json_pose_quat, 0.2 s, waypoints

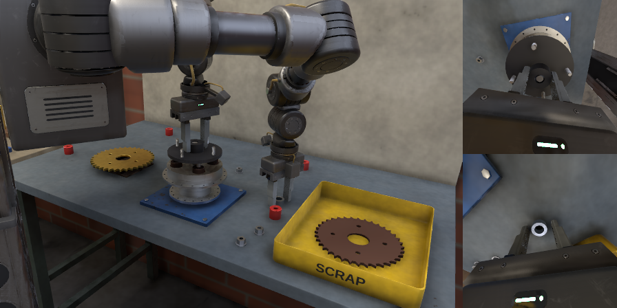R 525 -114 14, 0 0 -100, 99 17 0, 45. L 340 1 152, 0 0 -100, -99 -17 0, 40. Base. Camera -16 -802 471, 46 81 -36, 87 -49 3
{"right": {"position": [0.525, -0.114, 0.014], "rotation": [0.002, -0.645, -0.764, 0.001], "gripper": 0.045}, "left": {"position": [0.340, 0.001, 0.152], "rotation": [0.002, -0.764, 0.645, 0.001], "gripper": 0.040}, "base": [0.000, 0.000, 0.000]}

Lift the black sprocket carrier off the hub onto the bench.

{"right": {"position": [0.524, -0.114, 0.015], "rotation": [0.001, -0.645, -0.764, 0.001]}, "left": {"position": [0.341, 0.003, 0.187], "rotation": [0.002, -0.764, 0.646, 0.000], "gripper": 0.001}}
